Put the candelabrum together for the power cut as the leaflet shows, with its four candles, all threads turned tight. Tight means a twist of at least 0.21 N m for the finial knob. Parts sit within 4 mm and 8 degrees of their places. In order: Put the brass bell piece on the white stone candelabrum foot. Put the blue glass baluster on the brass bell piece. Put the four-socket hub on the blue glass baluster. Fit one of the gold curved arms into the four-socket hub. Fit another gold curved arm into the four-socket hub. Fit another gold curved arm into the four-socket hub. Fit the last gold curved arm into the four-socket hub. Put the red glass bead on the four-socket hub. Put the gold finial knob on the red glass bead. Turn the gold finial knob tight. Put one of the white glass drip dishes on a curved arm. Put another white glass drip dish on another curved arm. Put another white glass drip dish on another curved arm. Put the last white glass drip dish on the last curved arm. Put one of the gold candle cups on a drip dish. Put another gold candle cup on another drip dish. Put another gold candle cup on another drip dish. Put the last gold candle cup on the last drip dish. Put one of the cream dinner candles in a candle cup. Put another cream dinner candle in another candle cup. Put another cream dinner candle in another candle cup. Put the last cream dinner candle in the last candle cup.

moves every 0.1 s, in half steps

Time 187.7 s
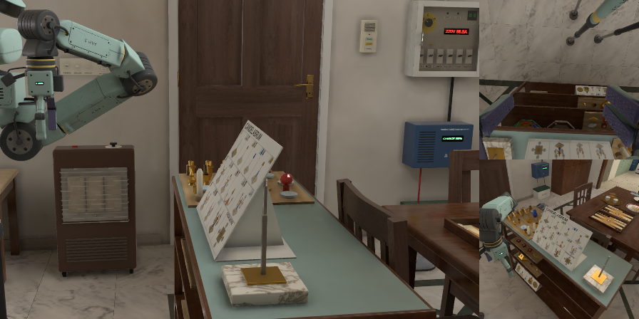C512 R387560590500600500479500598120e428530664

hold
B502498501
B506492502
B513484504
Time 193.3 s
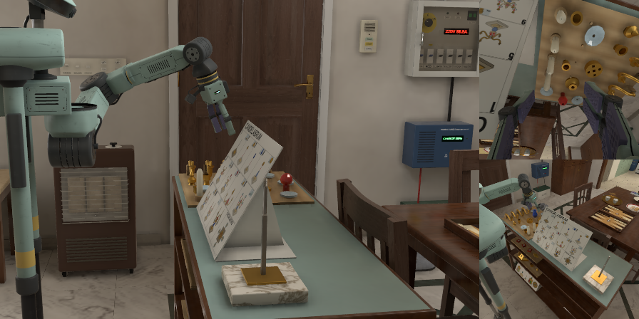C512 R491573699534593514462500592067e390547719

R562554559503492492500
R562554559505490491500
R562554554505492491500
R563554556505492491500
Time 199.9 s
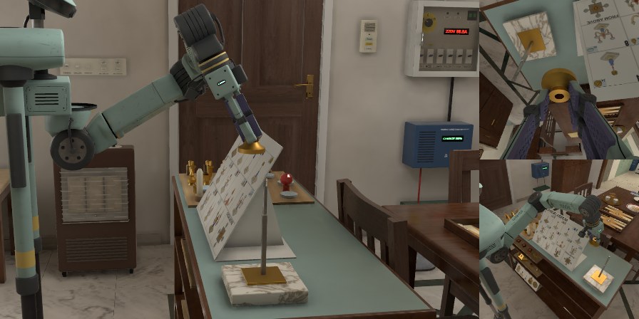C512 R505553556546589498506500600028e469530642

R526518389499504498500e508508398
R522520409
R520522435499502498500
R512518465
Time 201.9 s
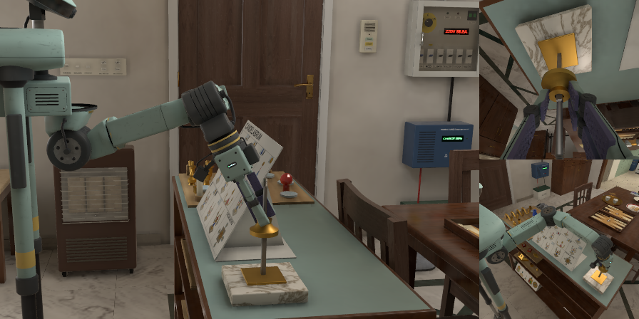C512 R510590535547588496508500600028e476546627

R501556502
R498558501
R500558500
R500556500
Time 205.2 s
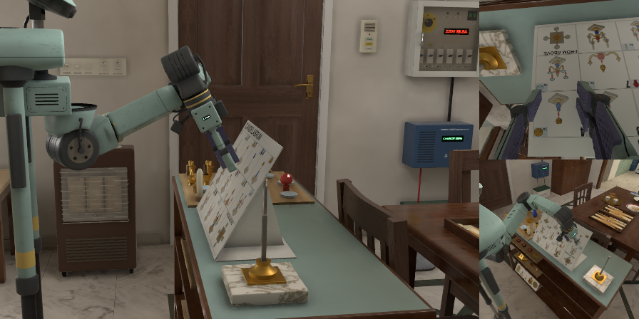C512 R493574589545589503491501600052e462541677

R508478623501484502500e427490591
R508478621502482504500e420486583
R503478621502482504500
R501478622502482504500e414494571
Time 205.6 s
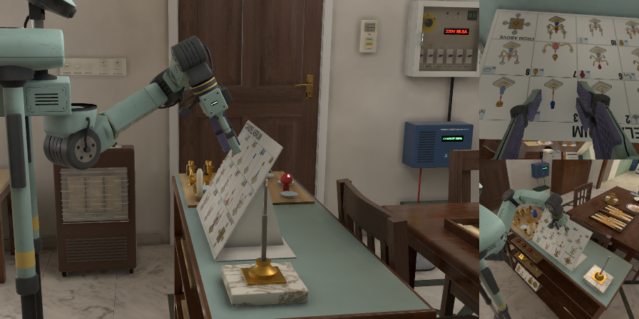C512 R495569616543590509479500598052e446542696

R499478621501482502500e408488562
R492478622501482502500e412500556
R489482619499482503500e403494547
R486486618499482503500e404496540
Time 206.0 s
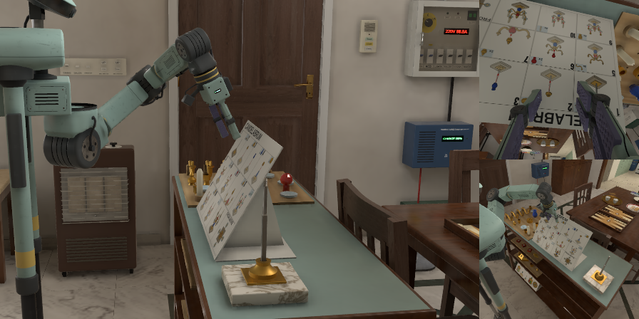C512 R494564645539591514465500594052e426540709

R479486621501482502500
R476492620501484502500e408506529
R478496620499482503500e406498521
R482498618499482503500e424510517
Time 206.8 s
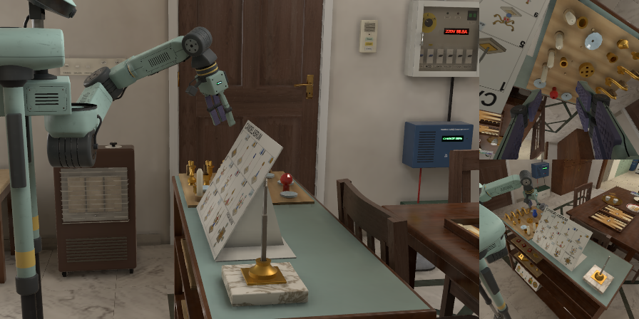C512 R489565698532592522443500582052e393544718

R545544602501486502500
R553548599500488500500
R557550595500490500500
R562554592502490499500
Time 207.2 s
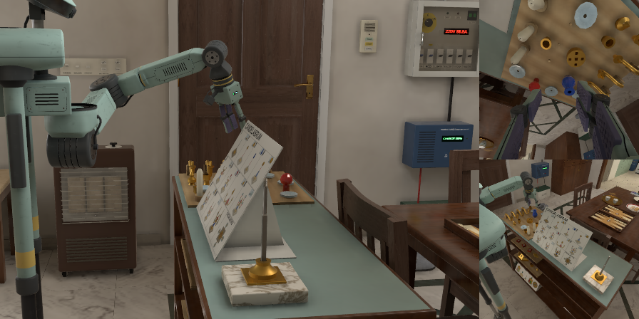C512 R500575720528593523436500577052e399549719

R563556587502492499500
R562558586502494499500
R557556577502496499500
R544548554
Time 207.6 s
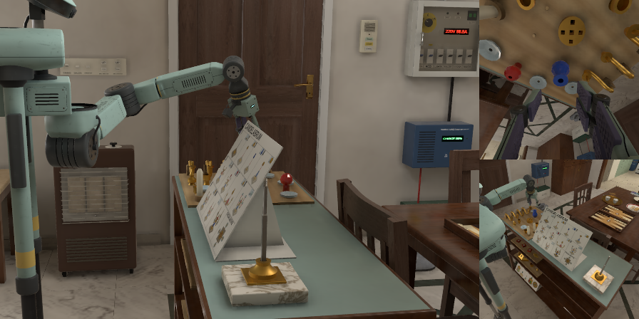C512 R512587739526593525432500573052e409555719

R533538535
R519522515
hold
hold
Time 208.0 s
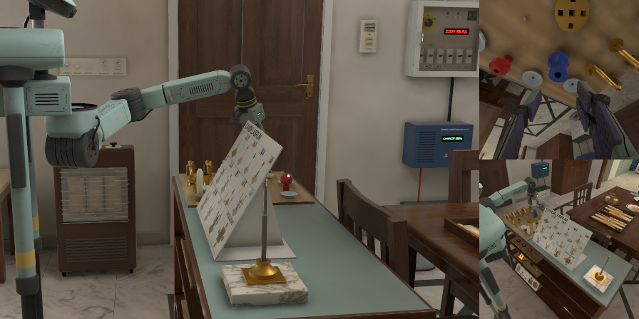C512 R516593744527593525432500573052e413558719

hold
hold
hold
R502520499
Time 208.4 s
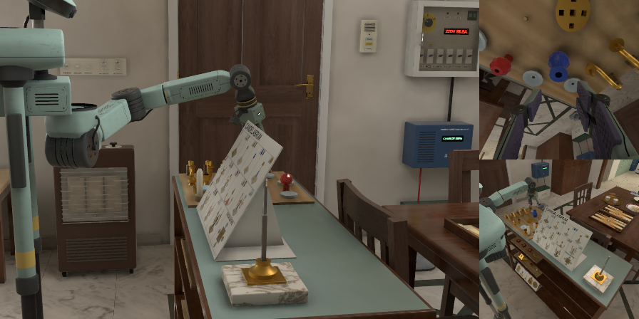C512 R516593744527593525432500573052e413558719

R501542497
R500556500
R500556500
R500544500
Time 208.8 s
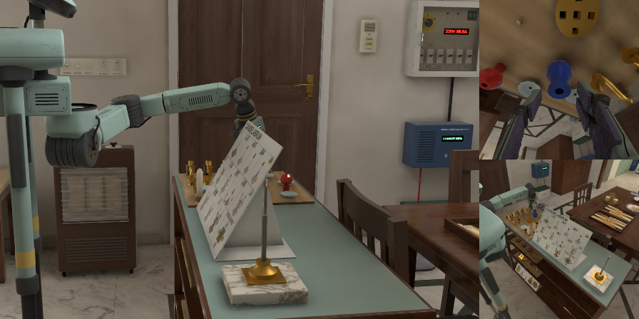C512 R517605744527593525432500574052e411563720

R500528500
R500512500
hold
hold
R500500500500500500473
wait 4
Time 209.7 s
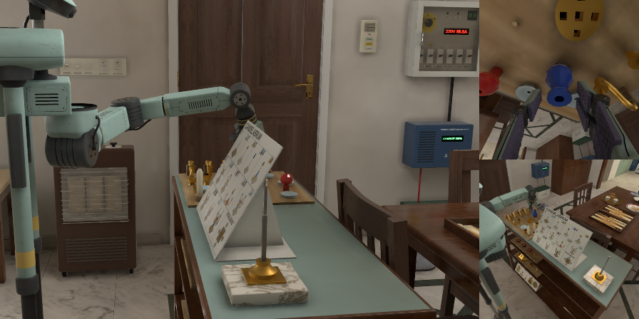C512 R517607744527593525432500573052e411565720

hold
hold
hold
hold
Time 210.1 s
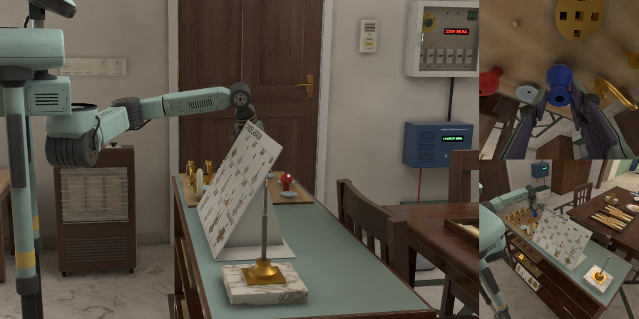C512 R517607744527593525432500573034e411565720

hold
hold
hold
R497490499
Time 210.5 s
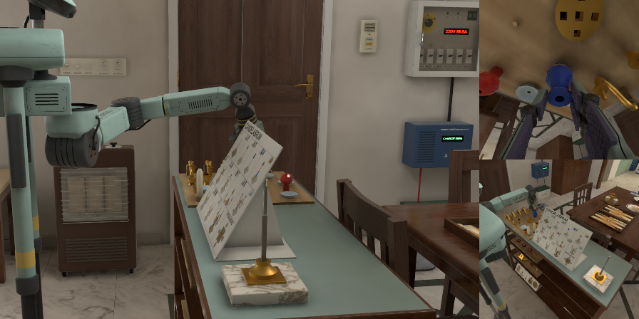C512 R517607744527593525432500573034e411565720

R496468495
R489444481
R475428457500502500500e478472500
R461422439500504500500
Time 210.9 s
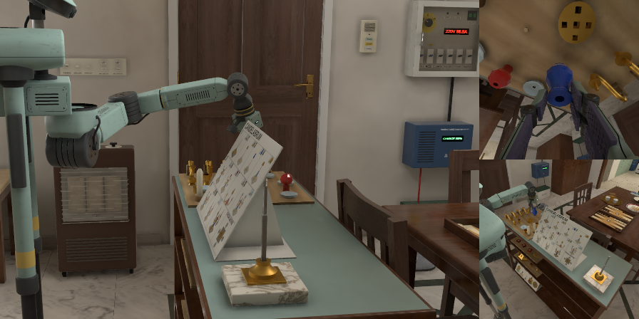C512 R514597739528593525433500574034e409560720

R453418427500506500500
R448420421498508501500
R447422419498508501500
R448424416498508501500
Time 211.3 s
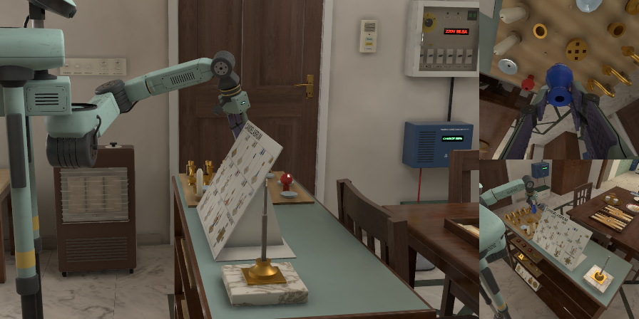C512 R504582725529593524436500577034e400551720

R447424410498510501500
R449428409498512501500
R452432410500512500500
R455438406501512502500
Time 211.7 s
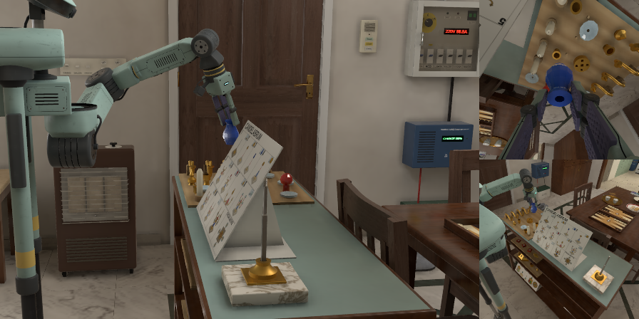C512 R492564703531592522443500582034e394543717

R459440398499512503500
R472444391498512501500
R487452386498514501500
R504464380498516501500
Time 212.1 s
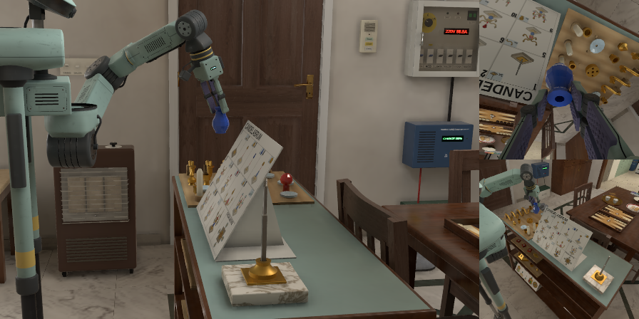C512 R485552680533593519451500587034e397534713

R518474378500514500500
R525484379500514500500
R528492380497514499500e591484467
R525496379497514499500e596492464
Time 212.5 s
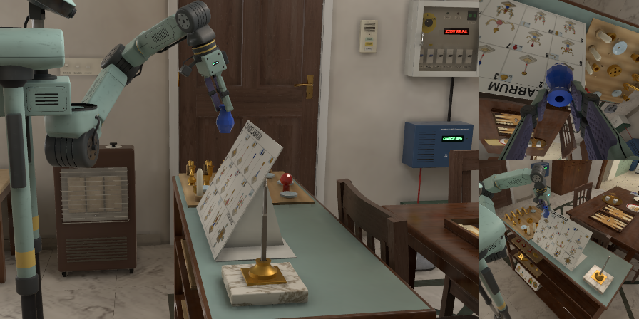C512 R490548653534593515460500592034e413526706

R525500377498516501500e595490454
R519502375500516500500e595492447
R517506376499514498500e596500442
R516510377499514498500e595504434
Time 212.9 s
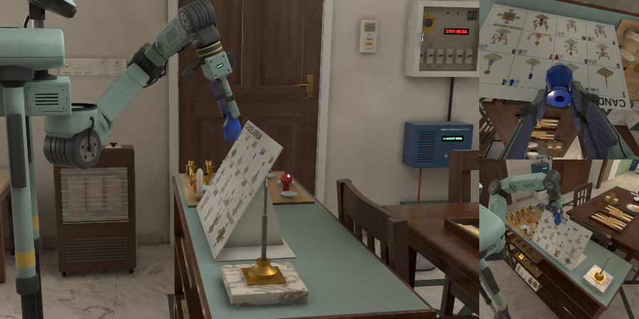C512 R494549626535593512471499596034e434524694

R513512376499514498500e592508429
R515510375497512499500e589510417
R518506378497512499500e570498410
R522500376499512498500e570504401
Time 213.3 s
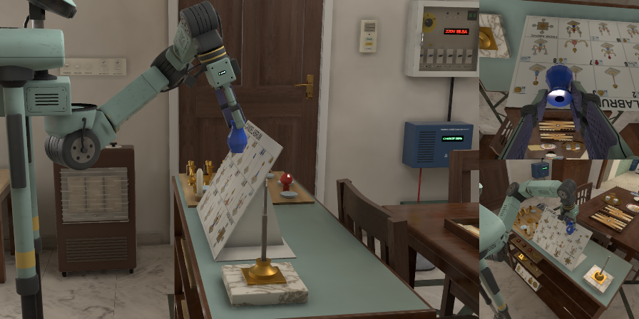C512 R498551598536593508480500598034e453525676

R523492378499512498500e565508395
R524490375500512500500e549500390
R525490379499510498500
R525486379496508497500
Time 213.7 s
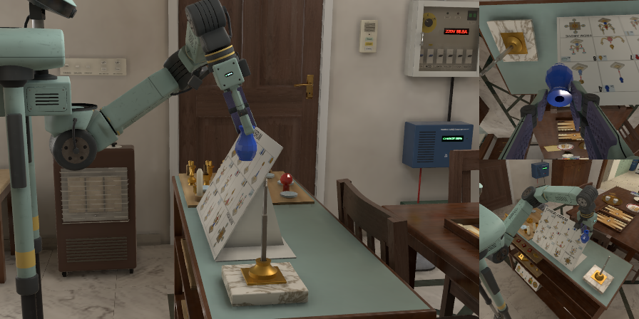C512 R503550571536593505488499599034e464525651

R526486380496508497500e522506385
R528488380499506498500e521520374
R528494384499504498500e506516375
R523498400
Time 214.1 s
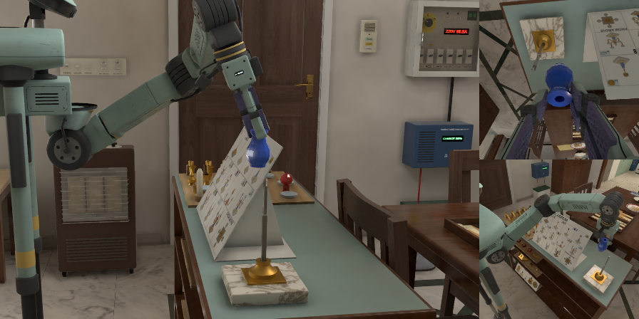C512 R509548545536593504492499600034e467527623

R516504428
R512506456
R507504483499502498500
hold
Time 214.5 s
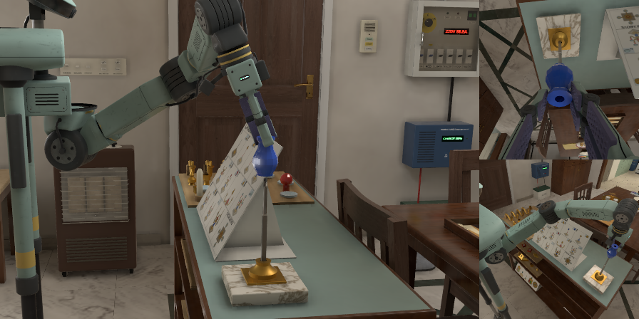C512 R511549534537593503493500600034e465528612

hold
hold
hold
R501518502501500502500
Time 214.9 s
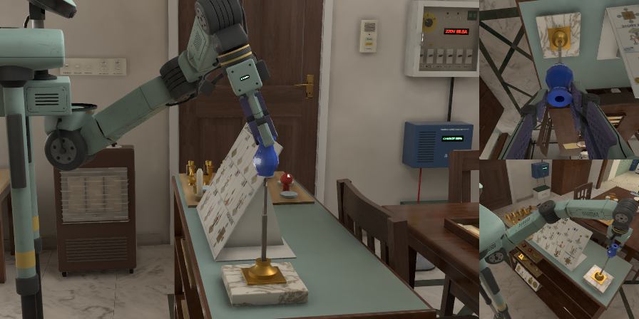C512 R511549534537593503493500600034e465528612

R501538502
R501552502501500502500
R500556500
R500556500
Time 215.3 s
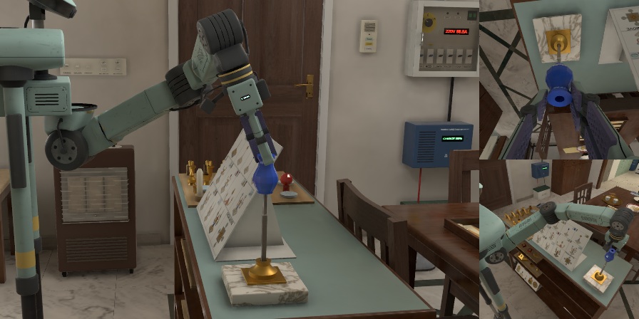C512 R511559535536593503493499600034e469532615

R500554500
R498554501
R498554501
R500558500
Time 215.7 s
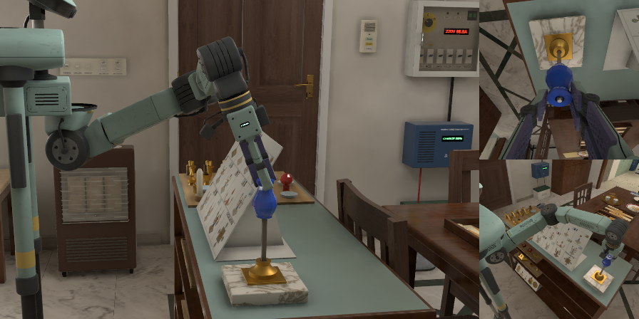C512 R511572535536593503493499600034e472537618

R500556500
R500556500
R500554500
R498552501
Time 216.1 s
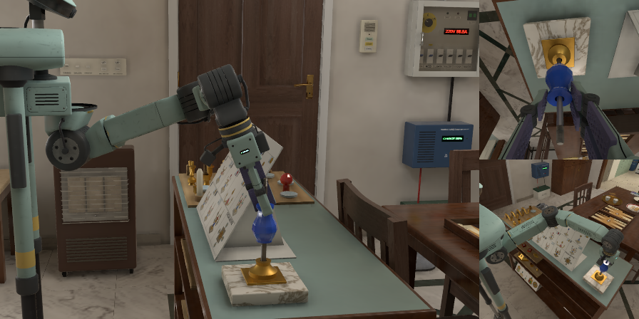C512 R511585534536593503493499600034e474543620

R498550501
R500536500e509524500
R500524500
hold
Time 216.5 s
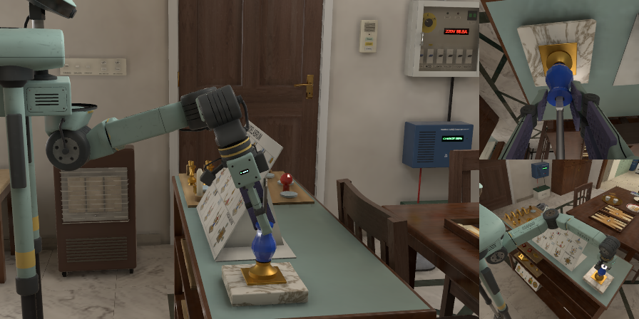C512 R511593534536593503493499600034e476548621

hold
R500500500
hold
R500500500500500500538
hold
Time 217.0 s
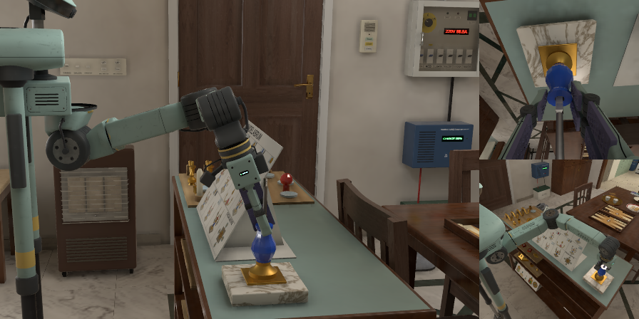C512 R511593535536593503493499600037e476548621

hold
hold
hold
hold
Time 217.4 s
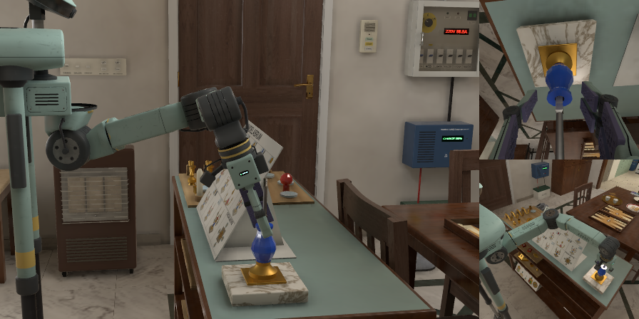C512 R511593535536593503493499600069e476548621

hold
hold
R497498499
R490478498
R482454500
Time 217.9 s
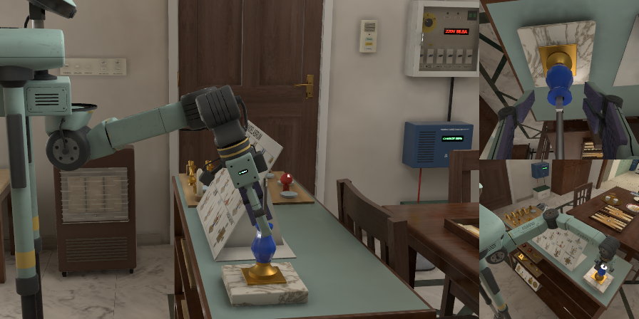C512 R510592534536593503493499600072e476547621

R477444502
R476446510
R467454536501498502500
R458462565501496502500
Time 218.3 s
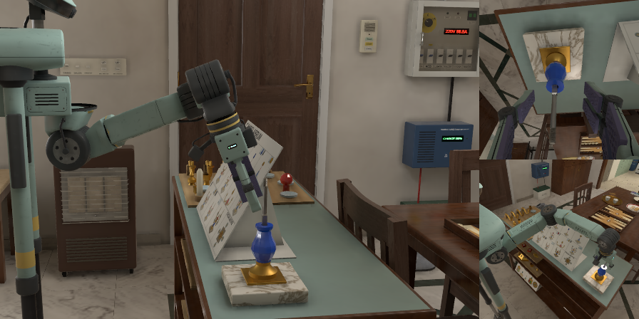C512 R504580538536593503492499600072e474540624

R452466588501494502500
R448468603500492504500
R452476608501490506500e489492596
R457480612502488508500e485498596
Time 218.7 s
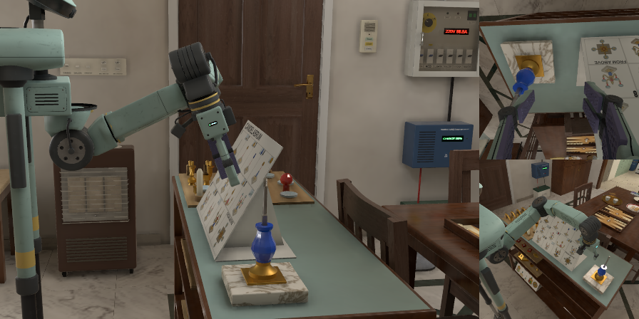C512 R493573559534594504487500599072e472536644

R460486615502488508500e479502599
R466490619500488509500e475510603
R475496623500486509500
R484504623500484509500e451506609
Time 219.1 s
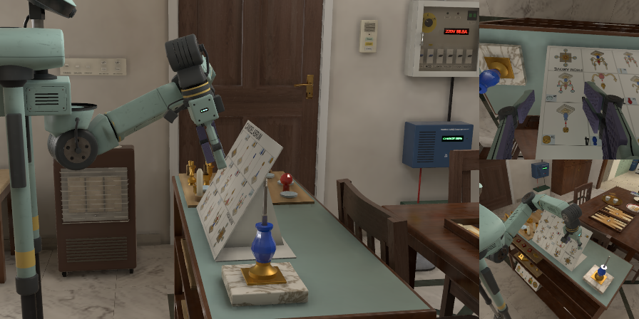C512 R486571585529595506478500598072e466538667

R488508622500484509500e437500608
R488508622500484509500e436512602
R488506622498484510500e421506598
R486506622498484510500e410504595
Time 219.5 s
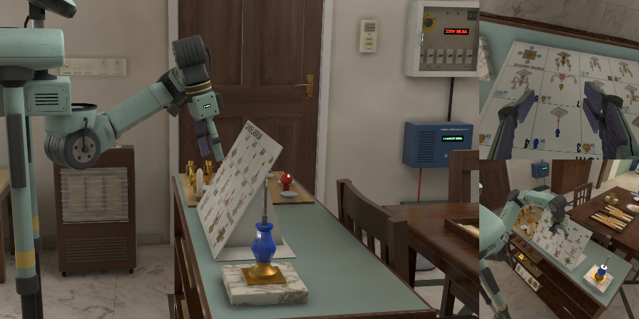C512 R484572611523597508467500594072e451540690

R484504623498484510500e397496586
R483504624498482510500e395504578
R483506621497482508500e400514564
R486508618497484508500e397510554
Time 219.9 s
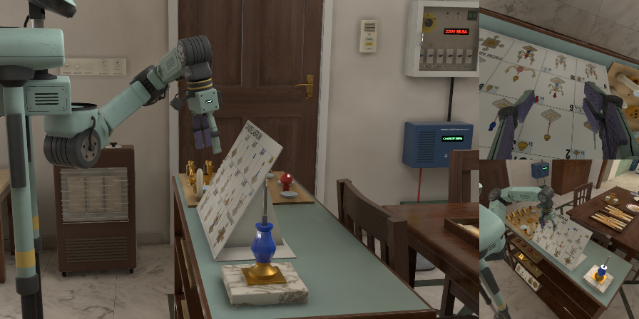C512 R480573638516598508455500589072e429541708

R486508622497484508500e394504543
R487508620497484508500e398500532
R487508620497484508500e410510526
R491508618496484506500e416500514
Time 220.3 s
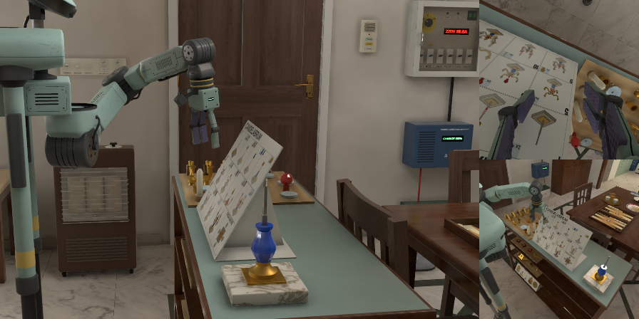C512 R477575664509599506445500583072e406543716

R494514621496484506500e427502509
R500516623498486505500e449514509
R512526616498486505500e463500502
R523534611498486505500e482496500
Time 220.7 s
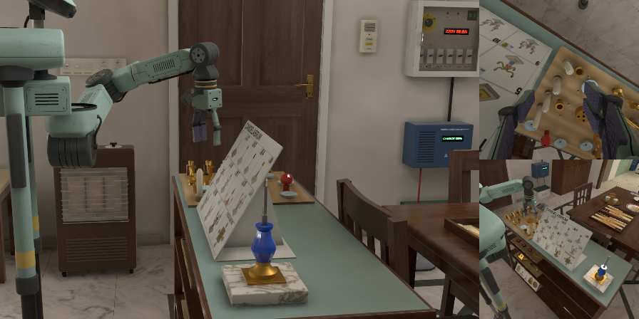C512 R477579691504600503436500577072e393544718

R534542606500488504500e506512504
R543550602499490503500e524526508
R548556599499492503500
R549558592499492503500
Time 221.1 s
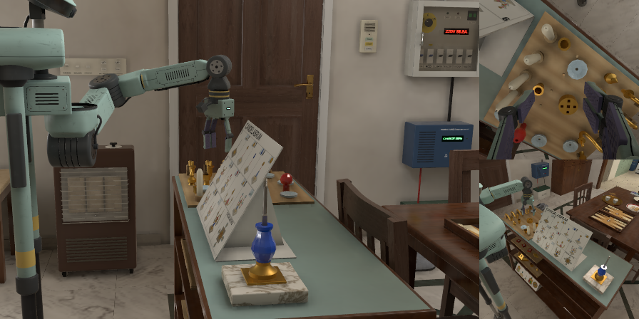C512 R485589714500600501430500571072e397549719

R550562589500494500500
R549560578502496499500
R538552559502498499500
R526542534
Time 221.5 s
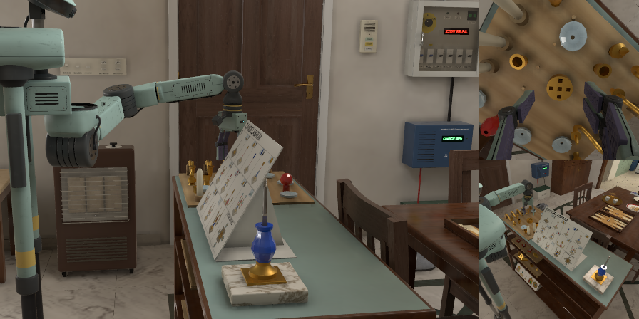C512 R494602731499600499427500569072e407556720

R514522515
hold
hold
hold
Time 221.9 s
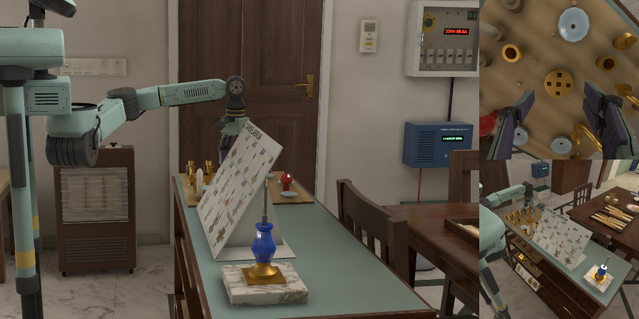C512 R496605733500600500427500569072e408558720

R502522499
R502546499
R502560499
R502558499
